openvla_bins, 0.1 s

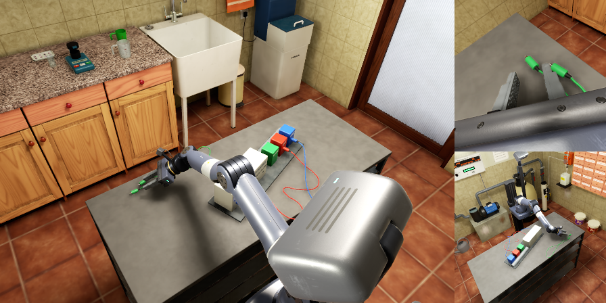R -327 127 1348, -84 48 25, -16 -67 72, 37. Base. Camera 1929, 2 -73 -69

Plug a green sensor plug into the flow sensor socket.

122 130 129 128 127 127 78 128 128 128
